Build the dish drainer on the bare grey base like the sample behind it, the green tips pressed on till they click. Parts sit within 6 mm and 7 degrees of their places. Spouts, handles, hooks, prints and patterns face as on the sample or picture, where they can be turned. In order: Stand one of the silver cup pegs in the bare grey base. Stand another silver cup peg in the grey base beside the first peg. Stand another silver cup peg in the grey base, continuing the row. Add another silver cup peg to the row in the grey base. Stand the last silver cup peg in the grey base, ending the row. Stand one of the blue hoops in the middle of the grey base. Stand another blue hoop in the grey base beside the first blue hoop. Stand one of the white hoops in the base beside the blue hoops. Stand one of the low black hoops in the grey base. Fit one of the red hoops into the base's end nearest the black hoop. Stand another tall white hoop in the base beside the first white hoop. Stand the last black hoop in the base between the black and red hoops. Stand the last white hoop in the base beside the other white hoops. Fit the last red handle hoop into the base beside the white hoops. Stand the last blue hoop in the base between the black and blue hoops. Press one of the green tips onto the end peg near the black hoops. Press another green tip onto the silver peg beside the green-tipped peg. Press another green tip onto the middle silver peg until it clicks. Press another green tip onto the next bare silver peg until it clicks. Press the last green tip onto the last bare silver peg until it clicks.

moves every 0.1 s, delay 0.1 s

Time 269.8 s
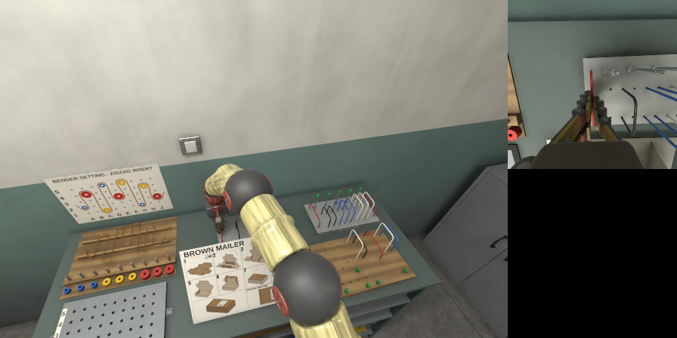C542 R461737413500600500596500527003e500600342

hold
hold
hold
hold
R501488500500500500504
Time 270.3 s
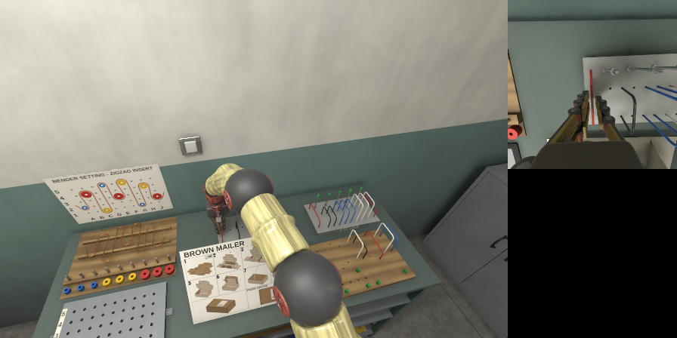C542 R462736413500600500596500527013e500599342

R501476500
R501460500
R504452498
R516451497
R531459495
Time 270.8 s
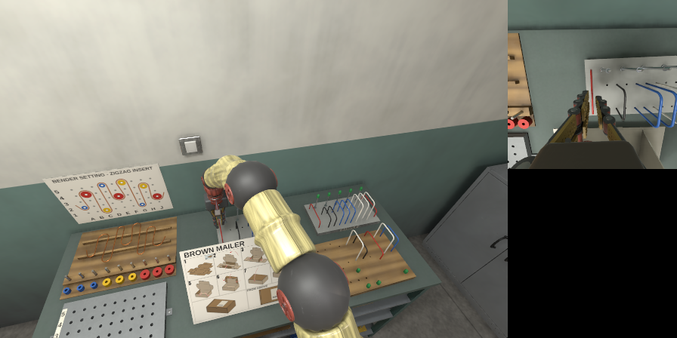C542 R462722413500600501596500527015e503589338

R545473493
R552485492
R556494491
R556496492
R555497491
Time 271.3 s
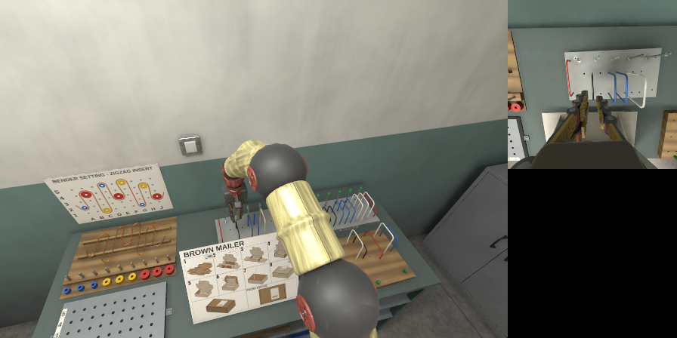C542 R485709410500600501596500527017e516575333

R555497491
R556497490
R556497491
R556498491
R556497491
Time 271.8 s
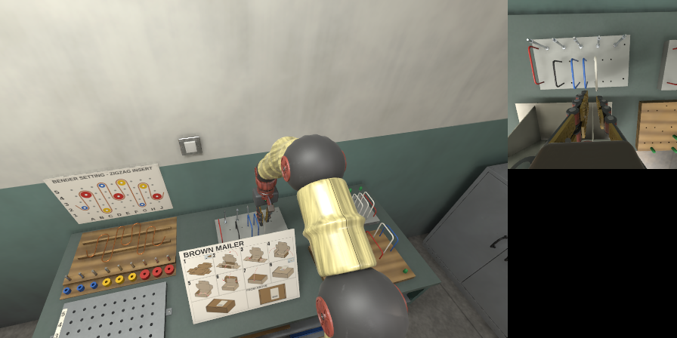C542 R514709406500600500596500527017e531568331

R555497491
R555497491
R555498491
R555497491
R555497491
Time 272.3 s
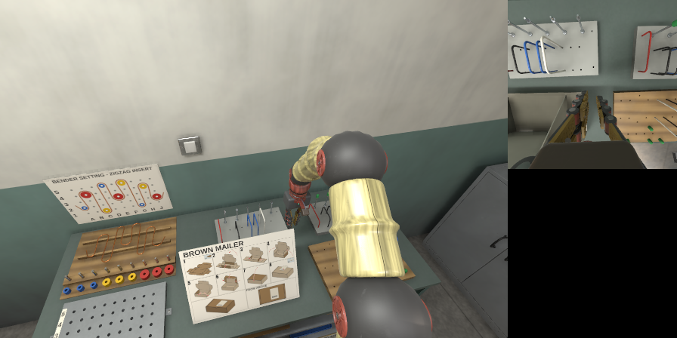C542 R544708402499600500596501527017e545565328

R555497491
R554498491
R554497491
R554497490
R553497491
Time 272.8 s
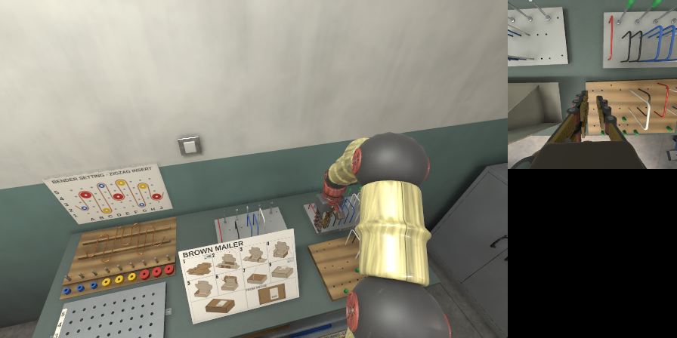C542 R573708399499600500596501527017e560564326

R553498491
R552498491
R546499492
R537502493
R525504495
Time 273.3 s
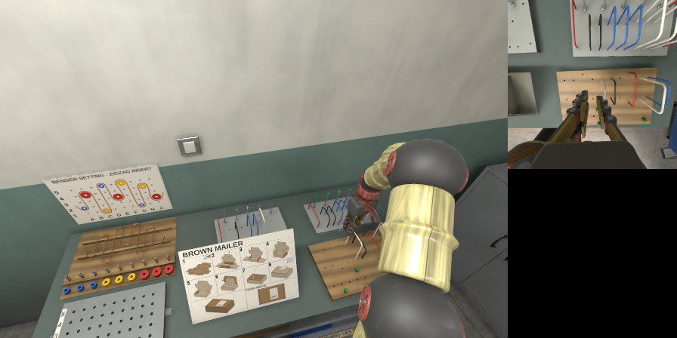C542 R601708395499600500596501527017e573566324

R514504496
R505503497
hold
R499498499
hold
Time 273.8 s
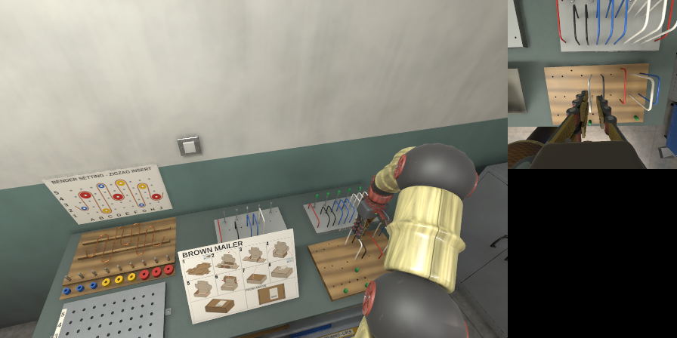C542 R609710394500600500596500527017e578569325

hold
hold
hold
R497498499
hold
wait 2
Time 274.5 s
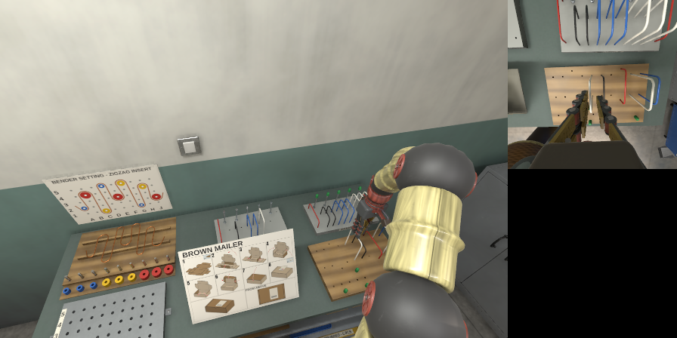C542 R609710394500600500596500527017e577568325

R500503497
R500508496
R499511497
R499510498
R499508499
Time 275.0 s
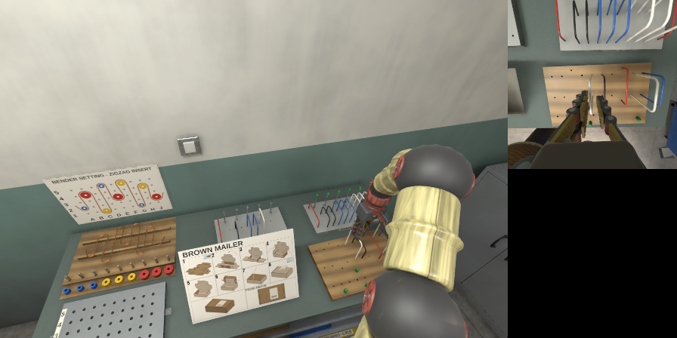C542 R609713393500600500596500527017e578570326

R500505499
hold
R499499498
hold
hold
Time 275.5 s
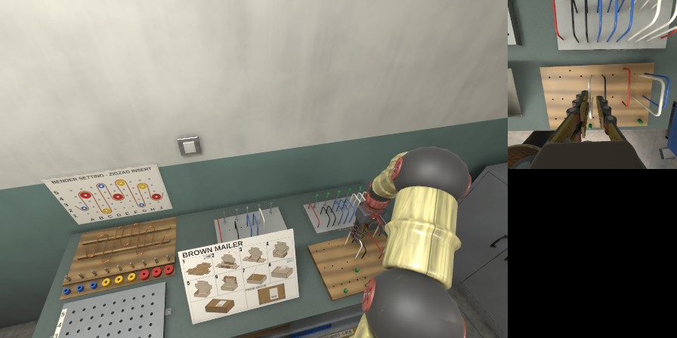C542 R609717393500600500596500527017e579572327

R499498499500500500483
hold
hold
hold
hold
hold
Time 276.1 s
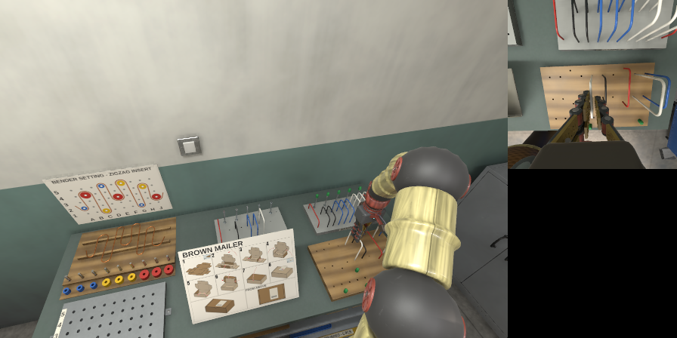C542 R609717393500600500596500527005e579572327

hold
hold
hold
hold
hold
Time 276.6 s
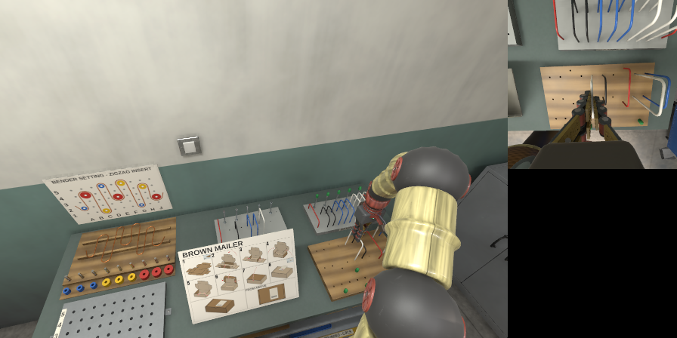C542 R609717393500600500596500527003e579572327

hold
R500488499
R499477499
R495464500
R489458502
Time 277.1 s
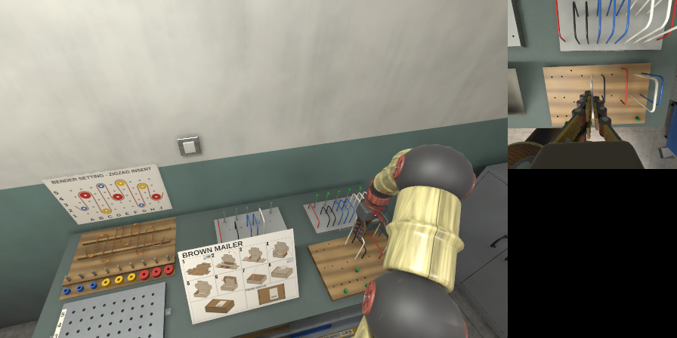C542 R609711393500600500596500527003e578570325

R475462507
R460474513
R452487517
R450495517
R450499517
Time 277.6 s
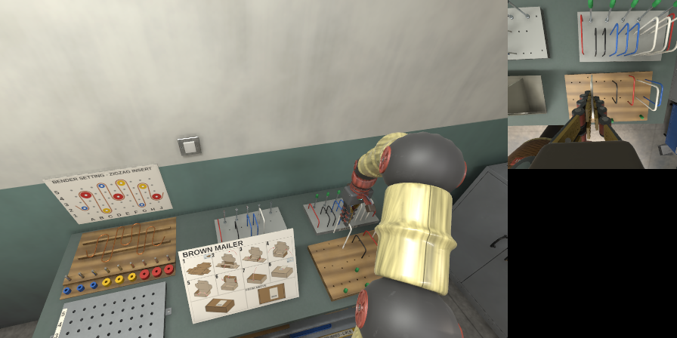C542 R591697400501600500596499527003e568561322

R450499516
R450499515
R449499515
R449500516
R449500517
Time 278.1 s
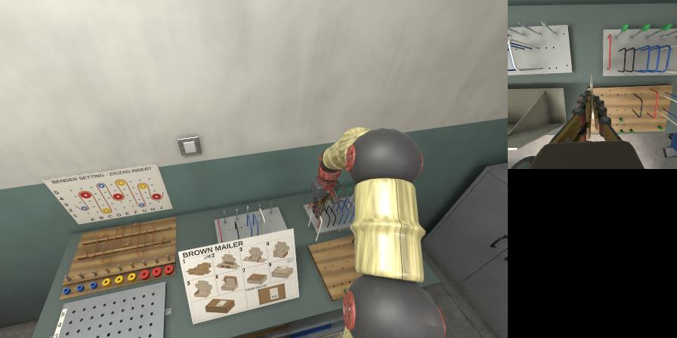C542 R564697408501600499596499527003e555563327

R450499517
R450499516
R450499516
R450501516
R451504516
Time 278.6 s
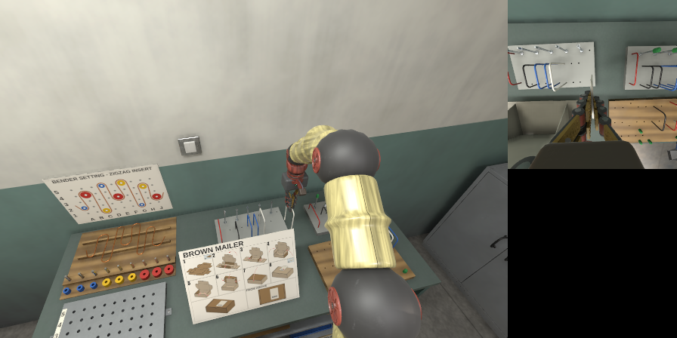C542 R537698418501600500596499527003e543567332

R454509515
R464515512
R475519508
R487518503
R496513500
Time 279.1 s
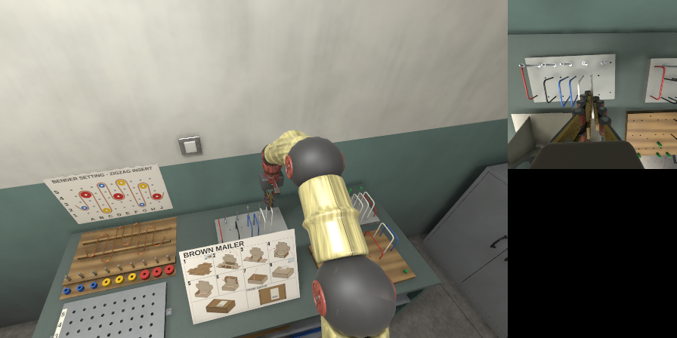C542 R517706424501600499596499527003e533575339

R500507498
hold
R501498499
hold
hold
hold
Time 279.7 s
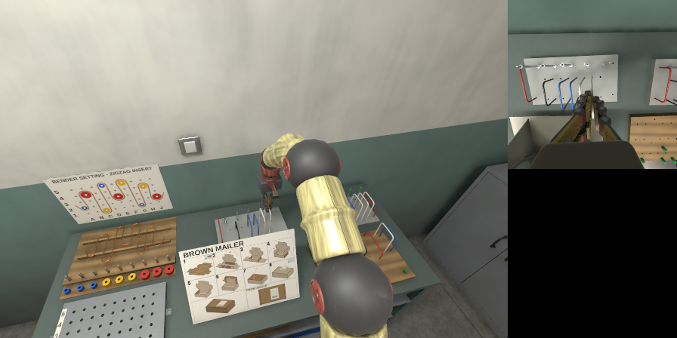C542 R516709424500600500596500527003e531578340

R502498499
hold
R502498499
hold
hold
hold
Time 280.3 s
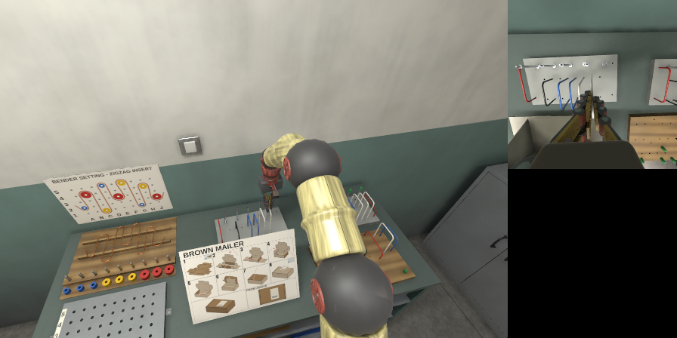C542 R517709424500600500596500527003e532578340

R502500495
R503501491
R502502491
R501501495
R501503497
R501504499
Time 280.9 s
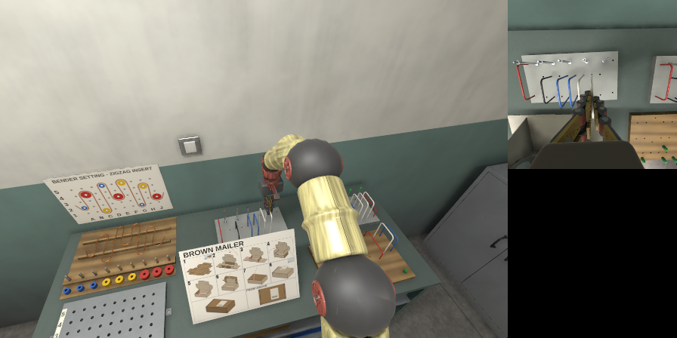C542 R517710422500600500596500527003e532577339

R501505499
R501505498
R501504498
hold
hold
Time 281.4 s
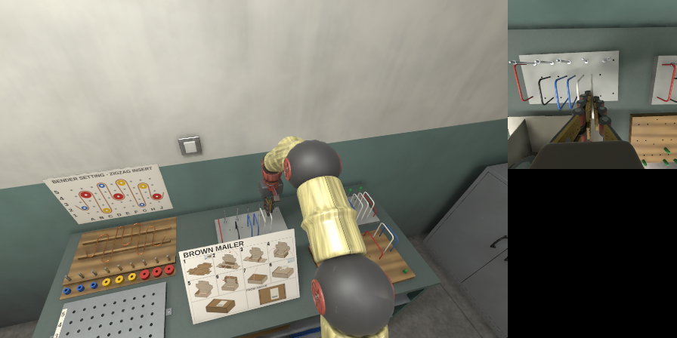C542 R517713422500600500596500527003e532578340

hold
R501505497
R501508497
R501511497
R501512496
R502513496
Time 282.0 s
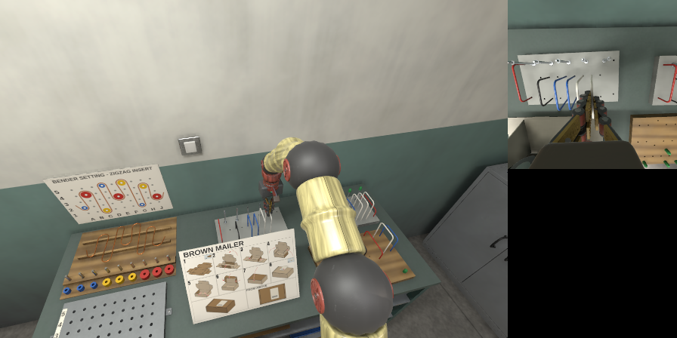C542 R517714422500600500596500527003e531580342

R502513496
R501511495
hold
hold
hold
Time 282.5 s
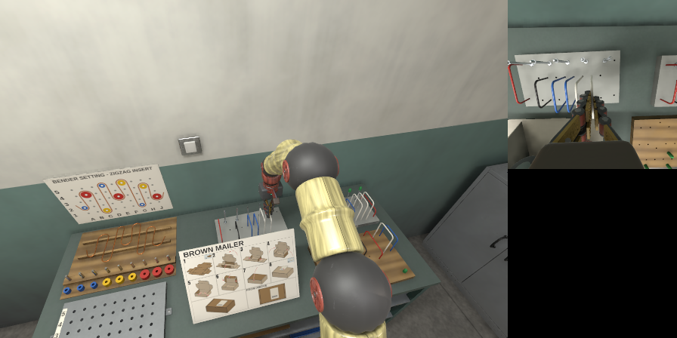C542 R517717423500600501596500527003e531581343

R501502497499500500510
R501498498499500500507
R501497498
hold
hold
R501497498
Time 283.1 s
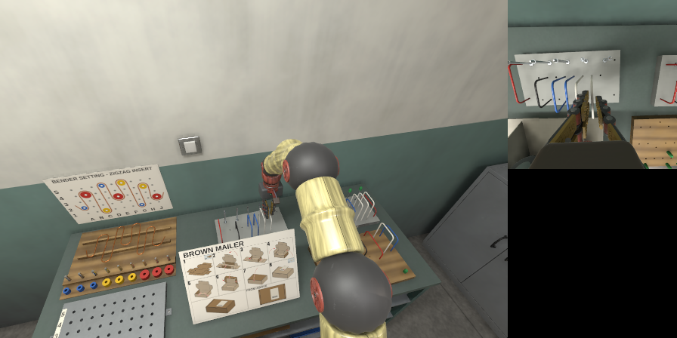C542 R518717422500600500596500527016e532581341

hold
hold
hold
R501489499
R503478498
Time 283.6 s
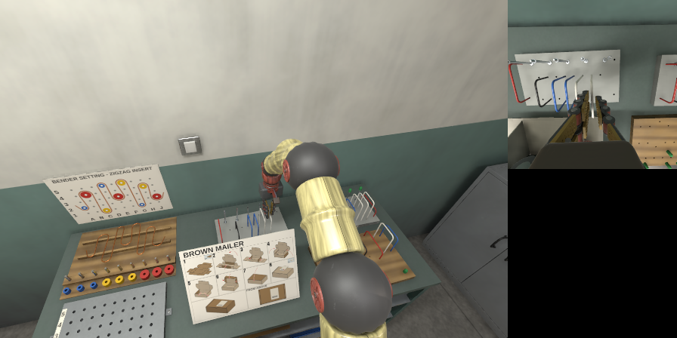C542 R518716421500600500596500527013e532580341

R512469496
R524469492
R538479489
R547493487
R551504485
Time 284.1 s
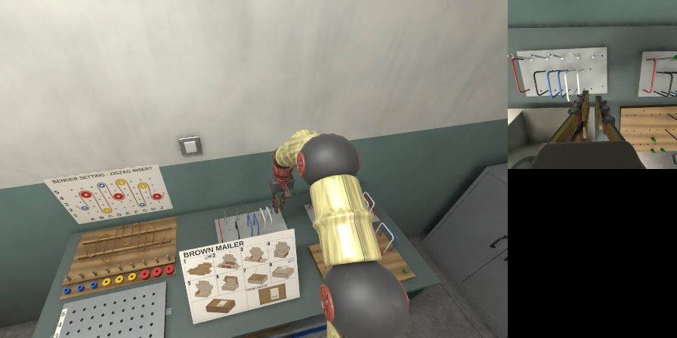C542 R530704419500600500596500527013e537571336

R551508486
R550509486
R549509485
R549508484
R549508484
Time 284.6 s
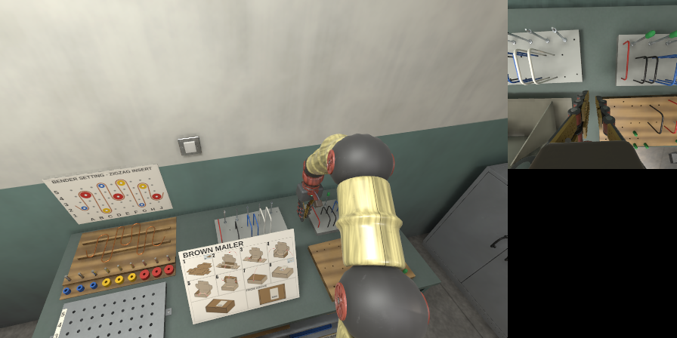C542 R557709412500600500596501527013e550570333

R549508485
R549509485
R548510485
R548509485
R548508485
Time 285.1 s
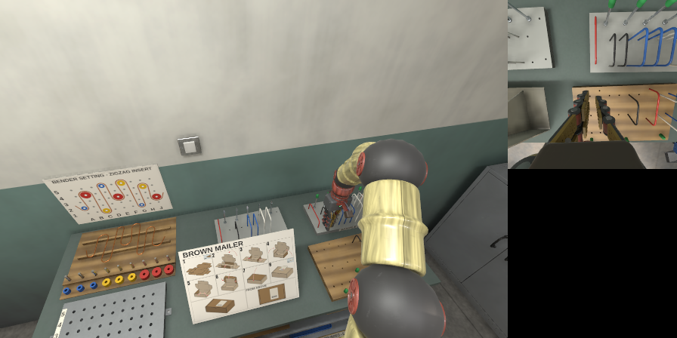C542 R584715405499600500596501527013e564572332

R548508485
R548509485
R546510485
R540509487
R532509490
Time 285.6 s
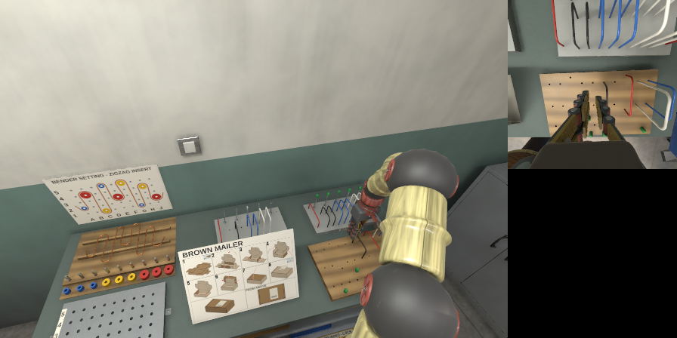C542 R609721398499600499596501527013e578576331

R520508493
R511507495
R504503497
hold
R499498499
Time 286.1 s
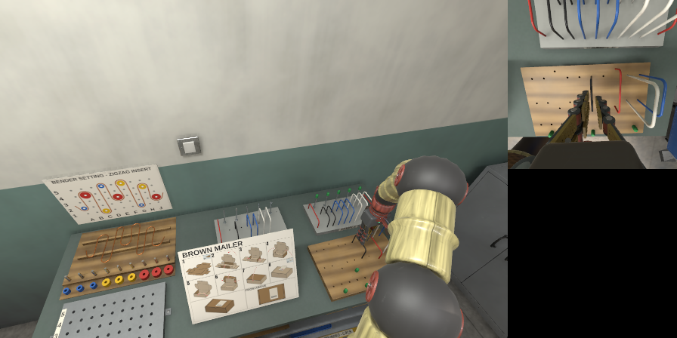C542 R618725396500600500596500527013e585580331

hold
hold
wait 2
R498497499
hold
hold
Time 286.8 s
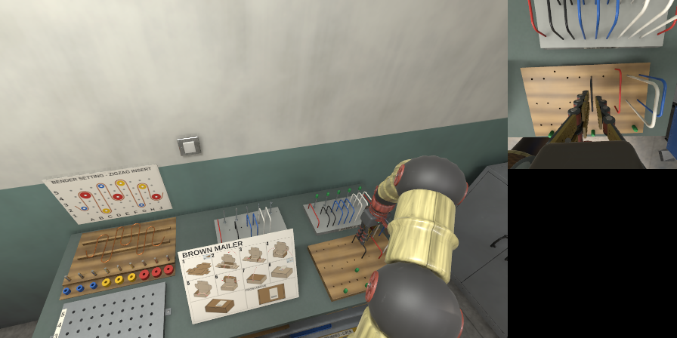C542 R618725396500600500596500527013e584580331

hold
R499507499
R499514499
R499515498
R499510499
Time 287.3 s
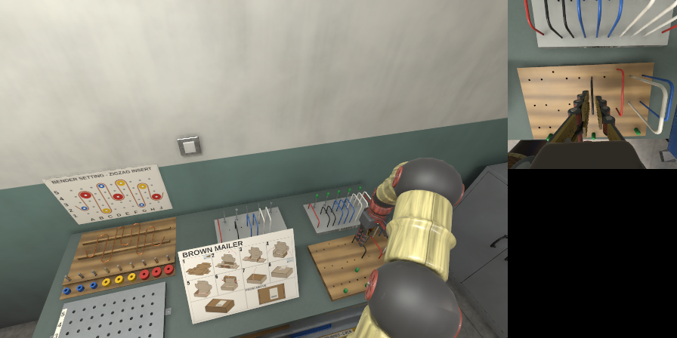C542 R618729396500600499596500527013e585583333

R499504498
hold
R499498498
hold
hold
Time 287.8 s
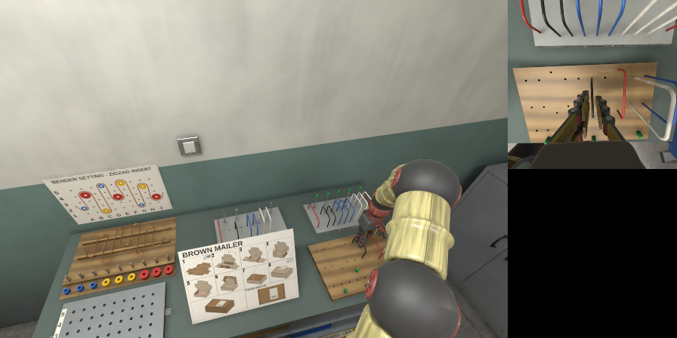C542 R617732396500600500596500527013e586584333

hold
R499498499500500500487
hold
hold
hold
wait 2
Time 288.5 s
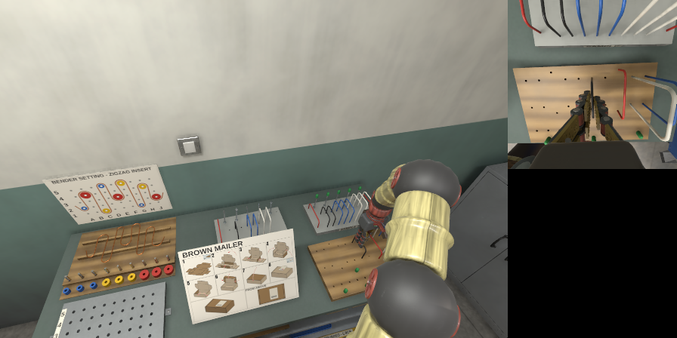C542 R617732396500600499596500527004e586585333

hold
hold
hold
hold
hold
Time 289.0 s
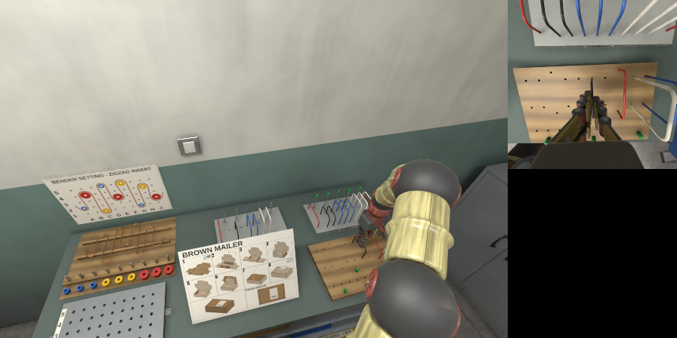C542 R617732396500600499596500527003e586585333

hold
R500488499
R499476499
R494463500
R485457500
R472458503
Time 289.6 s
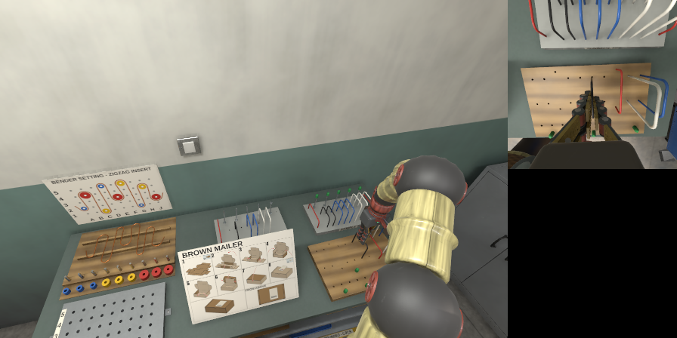C542 R616723396500600500596500527003e583579330

R459467504
R451476505
R449482506
R448485506
R448486506
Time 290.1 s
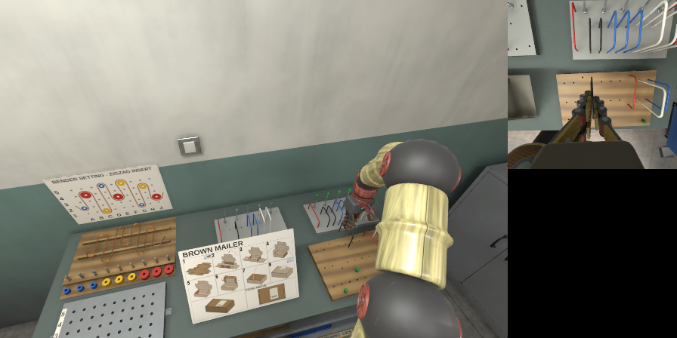C542 R596707398501600500596499527003e570567326

R447486505
R447485505
R447486505
R447486506
R447486506
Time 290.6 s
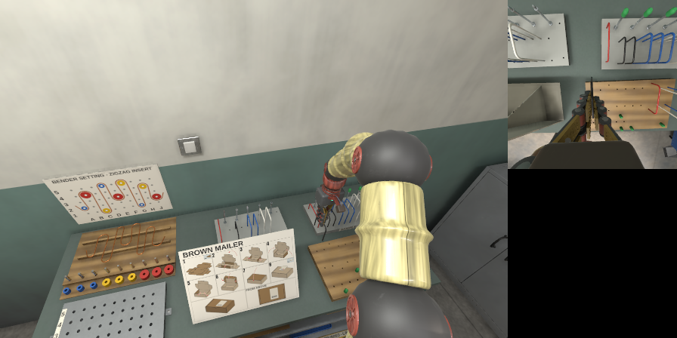C542 R567700401501600500596499527003e556561324

R447486506
R448485506
R448485506
R447485506
R447486505
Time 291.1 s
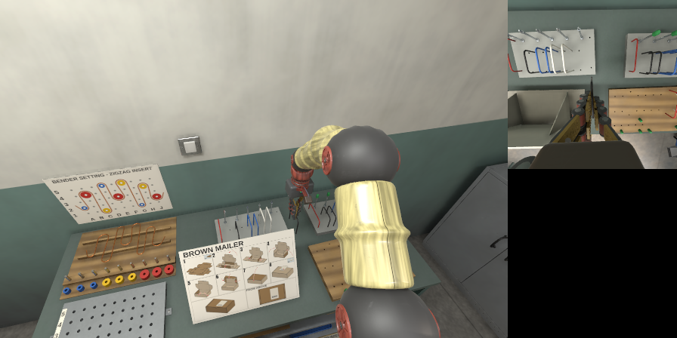C542 R539694405501600500596499527003e543559323

R448486505
R449486506
R449486506
R448487506
R448486506
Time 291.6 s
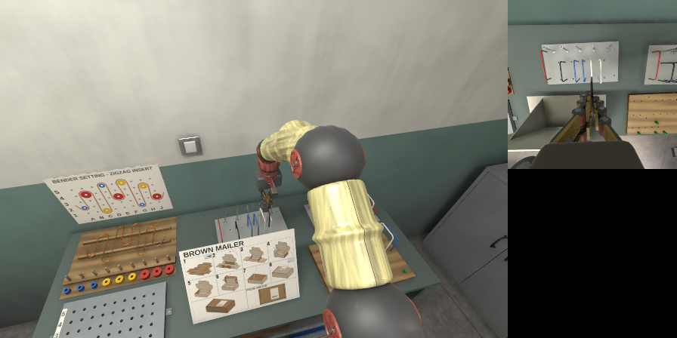C542 R511687408501600500596499527003e530559323

R449486506
R449490506
R450497505
R458512505
R470529504
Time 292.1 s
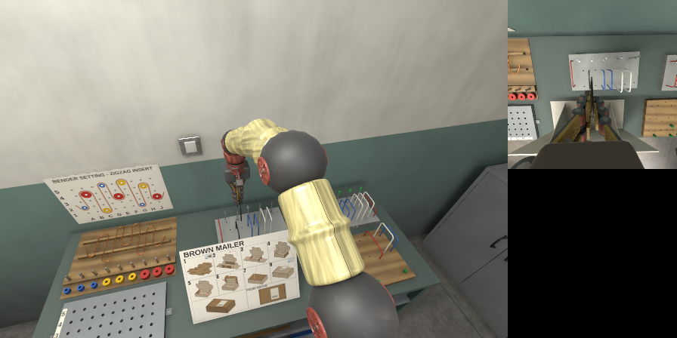C542 R482682411501600499596499527003e518563325

R486544502
R498550499
R503552498
R503551498
R503545498
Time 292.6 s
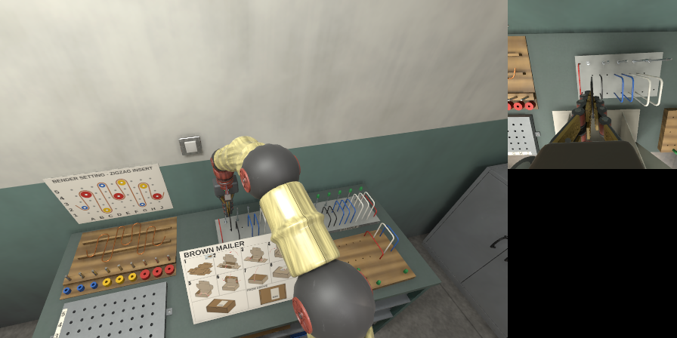C542 R474705411501600499596500527003e511576333

R502538498
R502526499
R503516499
R503506499
hold
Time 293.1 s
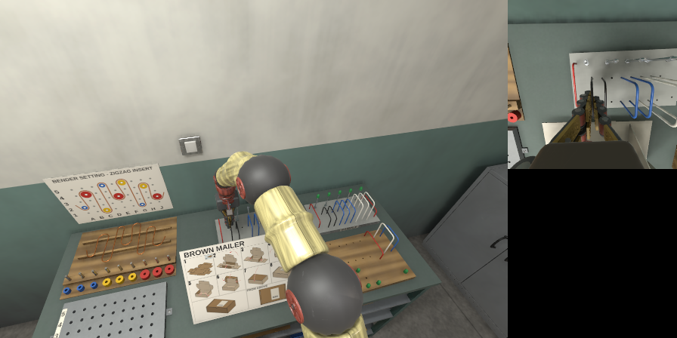C542 R474723411500600500596500527003e508587338

R501498499
hold
hold
hold
R503498499
hold
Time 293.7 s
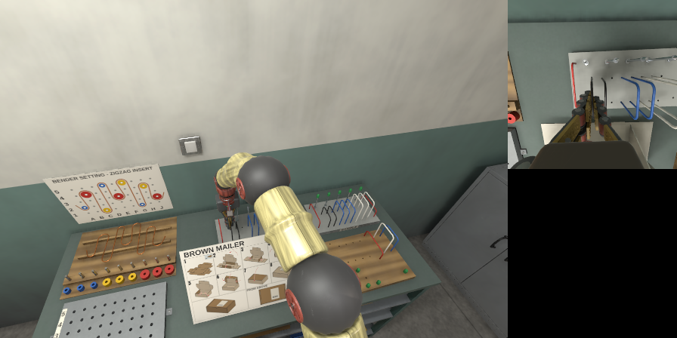C542 R474724411500600500596500527003e508587338

hold
hold
R502500497
R502503494
R502504494
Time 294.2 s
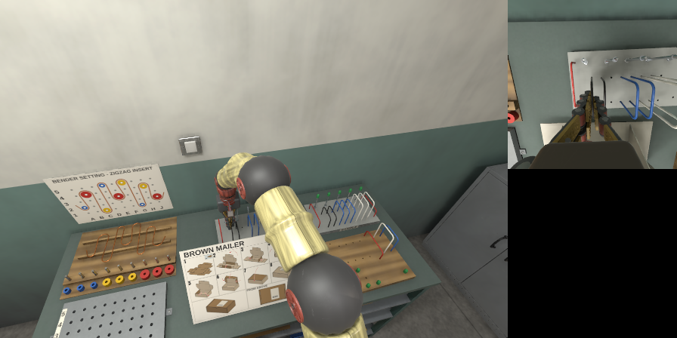C542 R475725411500600500596500527003e508587338

R501504497
R501504499
R502505499
R502503499
hold
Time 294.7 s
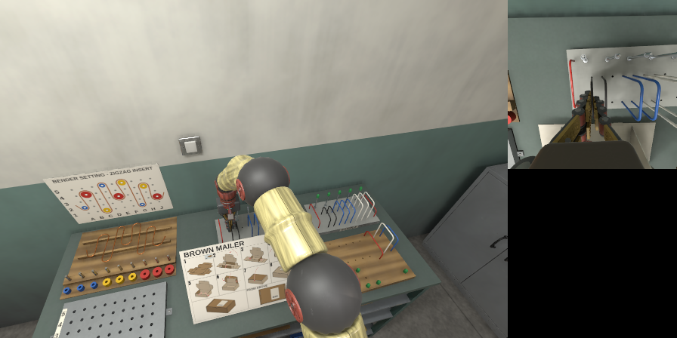C542 R475728410500600500596500527003e508588339

hold
R502504498
R502508498
R502511497
R502512497
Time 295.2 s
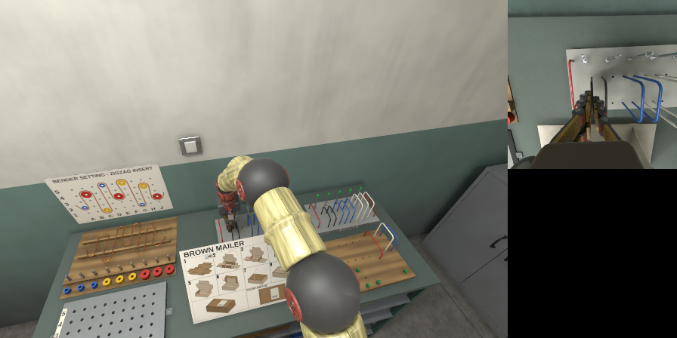C542 R474729411500600500596500527003e508589340

R502514497
R502514497
hold
hold
R502502498500500500510
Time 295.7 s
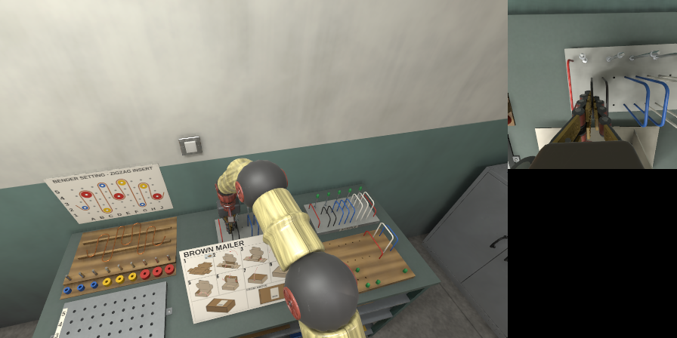C542 R474732411500600500596500527003e507592341

R502498499500500500507
R502497499
hold
hold
R501497498
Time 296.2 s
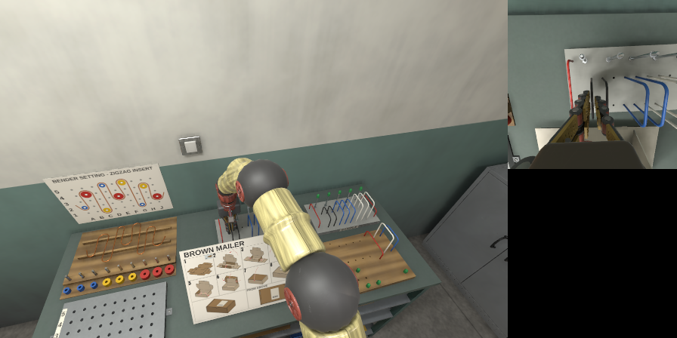C542 R475731410500600500596500527013e508591340

R501497498
hold
hold
hold
R501489500500500500504
R502477499
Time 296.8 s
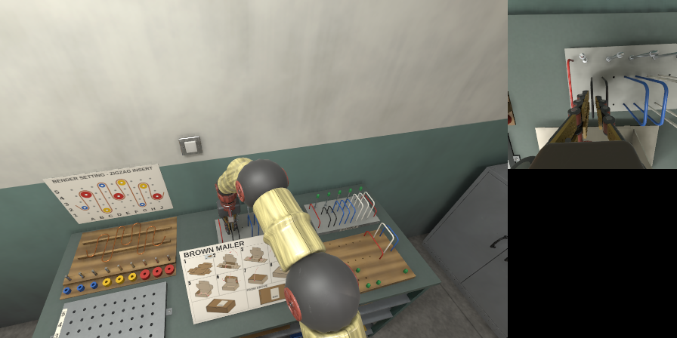C542 R475731410500600500596500527013e508591340

R504463499
R509456498
R523459499
R538469498
R549482497
